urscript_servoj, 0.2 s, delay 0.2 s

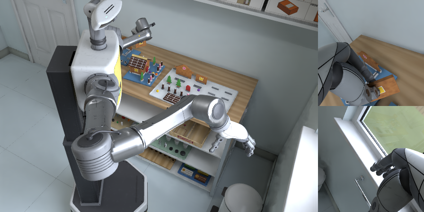R joints 78 108 -66 127 86 -61 46, 543 -443 496, 0 0 -100, 100 0 0, 104, tips 9 -10 133, 25 112 135, 7 113 135, -11 113 131. L joints -22 40 35 109 5 -103 98, 209 788 188, 14 15 -98, 56 -83 -5, 0, tips 17 -39 134, 19 -57 136, 7 -48 68, -11 -47 60. Torso joints 842. Base. Camera 251 -1039 1265, 5 72 -69, 100 -3 4
servoj([1.3649, 1.8767, -1.1495, 2.2241, 1.4963, -1.0665, 0.7975]) # right
rq_move(0) # right
set_thumb([0.009, -0.010, 0.133]) # right
set_index([0.025, 0.112, 0.135]) # right
set_middle([0.007, 0.113, 0.135]) # right
set_ring([-0.011, 0.113, 0.131]) # right
servoj([-0.3871, 0.6920, 0.6143, 1.9072, 0.0913, -1.8020, 1.7030]) # left
rq_move(255) # left
set_thumb([0.017, -0.039, 0.134]) # left
set_index([0.019, -0.057, 0.136]) # left
set_middle([0.007, -0.048, 0.068]) # left
set_ring([-0.011, -0.047, 0.060]) # left
set_torso([0.842])
set_base([0.000, 0.000, 0.0000])

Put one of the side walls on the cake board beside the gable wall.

servoj([1.3659, 1.8752, -1.1487, 2.2228, 1.4967, -1.0691, 0.7972]) # right
servoj([-0.4266, 0.7292, 0.7520, 1.7143, 0.1100, -1.7724, 1.7404]) # left
rq_move(254) # left
set_thumb([0.017, -0.049, 0.130]) # left
set_index([0.020, -0.047, 0.132]) # left
set_base([0.000, 0.000, -0.0004])
